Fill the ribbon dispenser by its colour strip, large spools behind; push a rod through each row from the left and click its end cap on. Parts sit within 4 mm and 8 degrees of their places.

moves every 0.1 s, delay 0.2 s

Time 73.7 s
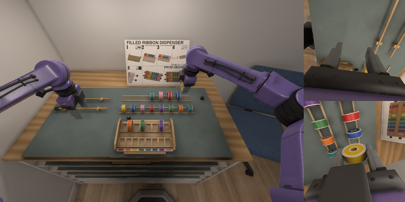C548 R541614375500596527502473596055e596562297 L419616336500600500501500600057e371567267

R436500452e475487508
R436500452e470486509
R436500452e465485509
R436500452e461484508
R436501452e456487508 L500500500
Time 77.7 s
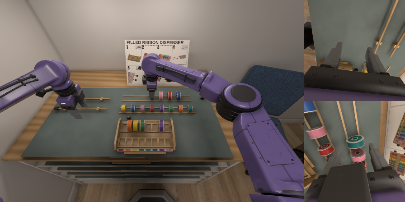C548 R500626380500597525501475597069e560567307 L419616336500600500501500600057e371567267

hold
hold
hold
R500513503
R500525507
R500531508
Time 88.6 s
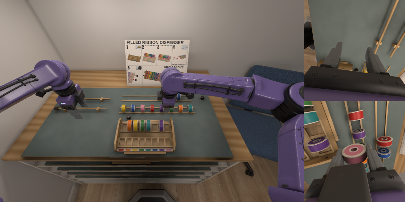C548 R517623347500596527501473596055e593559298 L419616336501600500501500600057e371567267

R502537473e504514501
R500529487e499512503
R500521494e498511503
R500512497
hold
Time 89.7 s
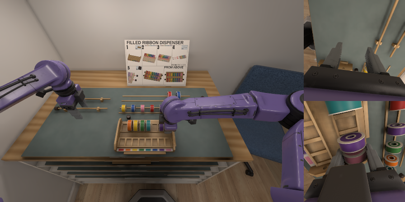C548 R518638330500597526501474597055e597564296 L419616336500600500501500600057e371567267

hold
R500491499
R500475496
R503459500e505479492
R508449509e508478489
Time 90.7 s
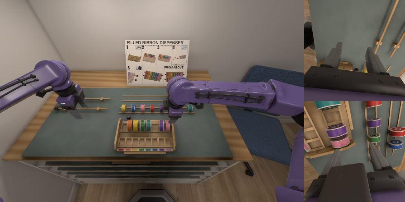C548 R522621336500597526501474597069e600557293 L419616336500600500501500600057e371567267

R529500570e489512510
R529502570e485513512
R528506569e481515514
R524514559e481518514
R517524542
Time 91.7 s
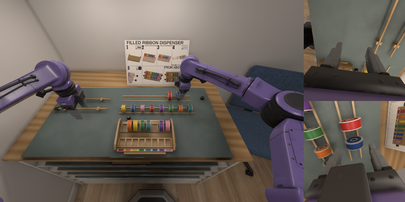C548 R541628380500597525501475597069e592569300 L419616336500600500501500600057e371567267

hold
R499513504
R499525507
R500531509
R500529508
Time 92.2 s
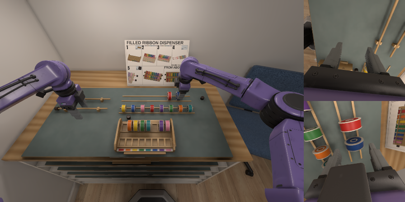C548 R541630381500597526502474597069e592569300 L419616336500600500501500600057e371567267

R500522506e494514504
R500515504
R500509502
hold
hold
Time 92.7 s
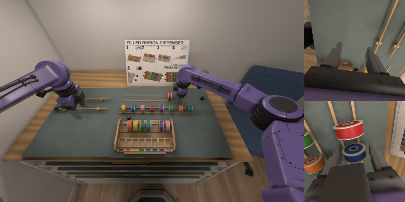C548 R541640384500597526501474597069e588575302 L419616336500600500501500600057e371567267

R500500500
R500499500500500499460
R500499500500500499460
R500499500500500500460
R500500500500500500490
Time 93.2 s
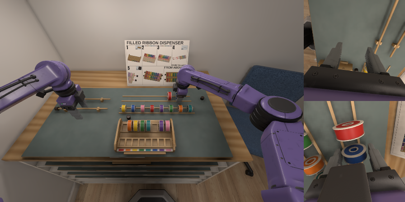C548 R541641384500597526501474597055e588575302 L419616336500600500501500600057e371567267

R500497500500500500490
R500484500500500500490
R500470500
R500462499
R500463499
R500475499
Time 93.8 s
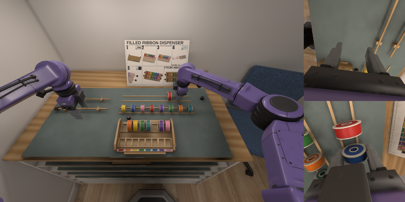C548 R541637384500597526501474597055e588573302 L419616336500600500501500600057e371567267

R500487500e500496499
Re500502500
hold
R500499500
hold
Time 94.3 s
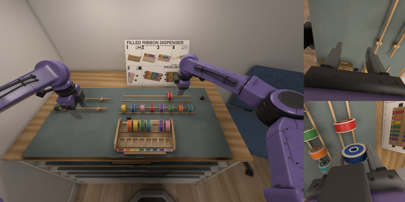C548 R541627384500597526501474597055e589568301 L419616336500600500501500600057e371567267

hold
hold
R495484493
R489468484
R480458470
R471460458e509476491
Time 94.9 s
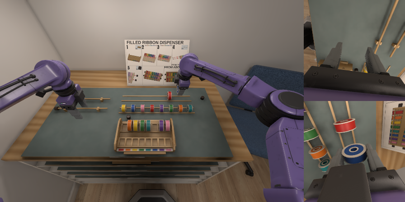C548 R540626383500597526501474597055e589568301 L419616336500600500501500600057e371567267

R464472447e507478492
R459485439e505482493
R456495435e501483495
R455499433e496484497
R454501432e491483499
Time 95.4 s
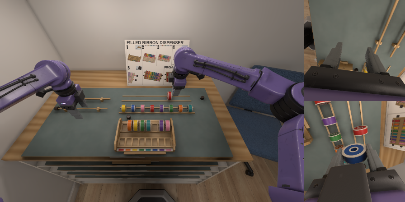C548 R528612367500596527501473596055e592559298 L419616336500600500501500600057e371567267

R455502432e485483501
R457509435e480486504
R461519442e478491506
R473540459e481507510
R485557478e487522512
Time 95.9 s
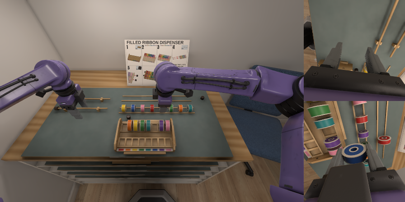C548 R510613340501596527501473596055e588552298 L419616336500600500501500600057e371567267

R495560491e494527511
R499551497e496527509
R500536499
R500525499
hold
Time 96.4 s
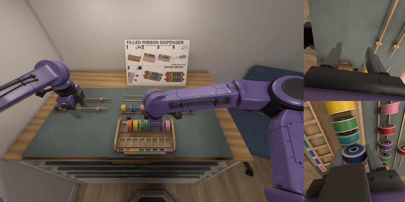C548 R503632330501597526501474597055e582558302 L419616336500600500501500600057e371567267

R500507500
hold
hold
hold
R500501499500500500511
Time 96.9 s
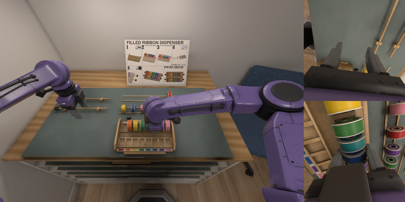C548 R503638330500597526501474597055e582562303 L419616336500600500501500600057e371567267

hold
hold
hold
R500490499
R500474496
R503458500e507478492
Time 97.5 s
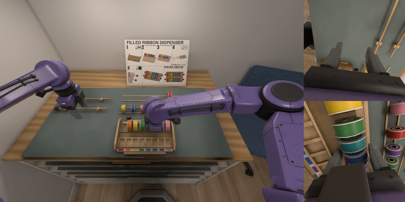C548 R503639330500597526501474597066e582562303 L419616336500600500501500600057e371567267

R508449509e511477490
R516454526500500500503e513487491
R523470546e514498494
R528486560e511509498
R530496568e507514501
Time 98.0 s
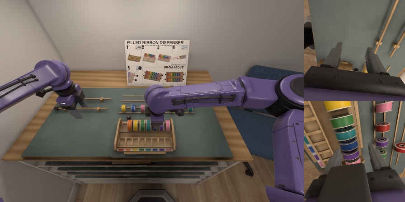C548 R505624332500597526501474596069e585555300 L419616336500600500501500600057e371567267

R531499570e503516503
R532500570e497518506
R532502569
R532506569
R527514559
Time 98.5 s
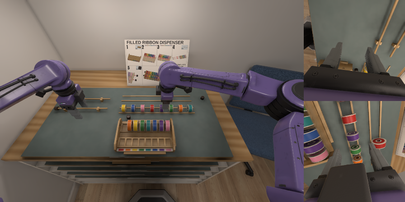C548 R517620358500597525501475597069e588560300 L419616336500600500501500600057e371567267

R518524542
R510525524e492517505
R505518511e497514503
hold
hold
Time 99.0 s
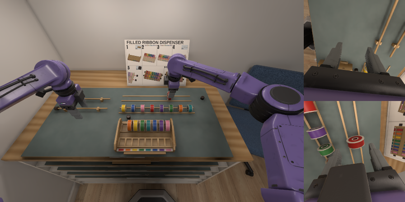C548 R527626380500597525501475597069e582566303 L419616336500600500501500600057e371567267

hold
hold
R499512503
R499524506
R499531508
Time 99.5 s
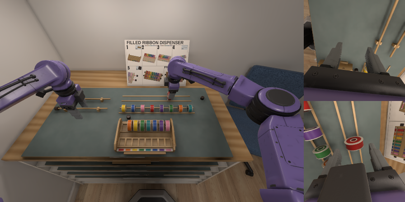C548 R527629381500597526501474597069e582569304 L419616336500600500501500600057e371567267

R500529508
R500522506
R500516504
hold
hold
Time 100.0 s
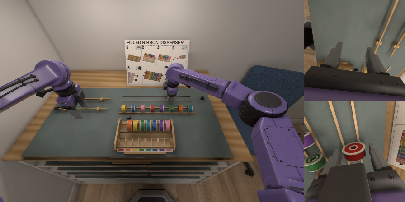C548 R527639384500597526501474597069e579573305 L419616336500600500501500600057e371567267

hold
hold
R500500500500500500460
R500500500500500500460
R500500500500500500460
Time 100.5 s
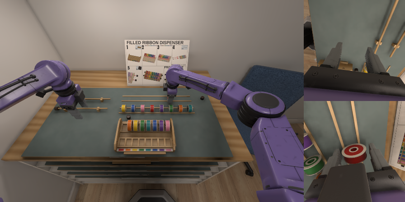C548 R527641384500597526501474597068e579574305 L419616336500600500501500600057e371567267

R500500499500500500490
R500492499500500500490
R500477500500500500490e501492500
R500464500e502486499
R500460500e503486498
R500468499
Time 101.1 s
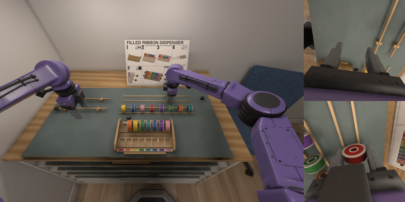C548 R527639384500597526501474597055e579573305 L419616336500600500501500600057e371567267

R500481500
R500492500
hold
hold
hold
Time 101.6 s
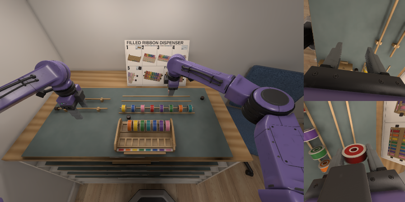C548 R527627384500597526501474597055e580569305 L419616336500600500501500600057e371567267

R500482500
R498465498
R487456489
R473461476e496478497
R458474463e493482498
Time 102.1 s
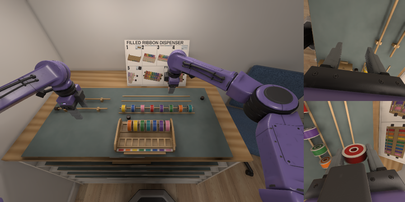C548 R527621384500597526501474597055e579567304 L419616336500600500501500600057e371567267

R449487455e488486500
R444496451e483487501
R442499449e478486501
R442500449e474486501
R442500448e470486501
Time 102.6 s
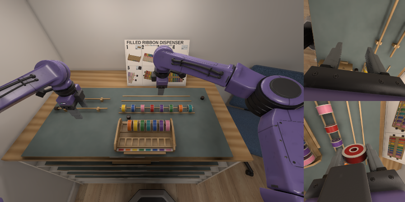C548 R508612368500596526501474596055e576559304 L419616336500600500501500600057e371567267

R442500448e466487500
R442500448e462488499
R442500449e458489497
R442502449e455491496
R446510452e456496495
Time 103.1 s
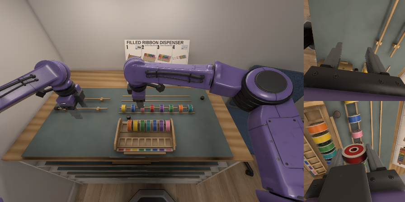C548 R484612348501597526501474597055e564553304 L419616336500600500501500600057e371567267

R452521458e459503496
R468541472e470515500 L500500500
R483556485e481525504
R495558495e491528506
R500549499e495526506
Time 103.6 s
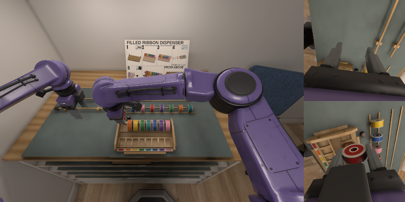C548 R465620332501597526501474597055e547552303 L419616336500600500501500600057e371567267

R501535500
R500523499
R500513499
hold
hold
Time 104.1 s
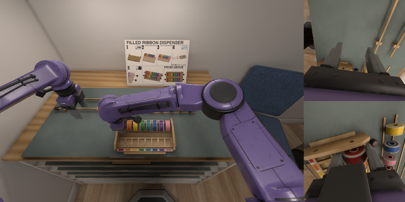C548 R464637331500597526501474597055e544561305 L418616336500600500501500600057e371567267

hold
hold
R500500500500500500511
hold
hold
hold
